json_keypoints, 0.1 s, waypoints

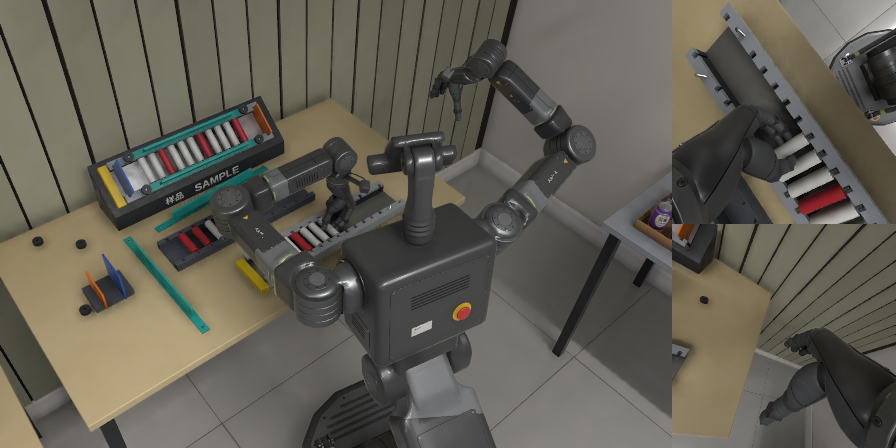R 473 -368 267, 0 0 -100, 100 0 0, 96, tips 15 -12 123, 21 106 124, 4 106 125, -13 107 122, -28 104 102. L 399 17 35, -13 60 -79, -17 77 62, 20, tips 15 -31 124, 24 -66 125, 7 -66 125, -10 -43 56, -22 -42 51. Base. Camera -657 584 1260, 61 -34 -71, -46 -89 3
{"right": {"points": [473.8, -368.6, 386.9, 415.4, -368.3, 267.1, 531.4, -368.3, 266.8], "thumb": [15.0, -12.0, 123.1], "index": [21.1, 105.6, 124.2], "middle": [4.0, 106.3, 125.3], "ring": [-12.5, 106.7, 121.6], "little": [-28.1, 104.4, 102.2]}, "left": {"points": [414.2, -55.2, 129.7, 395.2, 32.7, 47.8, 402.0, 1.7, 22.9], "thumb": [14.7, -30.6, 123.8], "index": [23.6, -65.9, 125.5], "middle": [6.7, -65.9, 124.6], "ring": [-10.4, -42.7, 55.7], "little": [-22.0, -41.9, 50.8]}, "base": [0.0, 0.0, 0.000]}

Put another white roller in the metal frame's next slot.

{"right": {"points": [474.0, -368.6, 386.8, 415.7, -368.4, 267.0, 531.7, -368.5, 266.7], "thumb": [14.9, -12.0, 123.1]}, "left": {"points": [415.9, -60.7, 138.0, 396.5, 29.1, 57.4, 404.3, -6.1, 29.2], "thumb": [14.7, -25.3, 123.9], "index": [23.6, -65.4, 125.5], "middle": [6.7, -67.1, 125.2], "ring": [-10.6, -42.5, 55.7], "little": [-21.3, -41.0, 51.2]}, "base": [-0.1, -0.2, 0.000]}
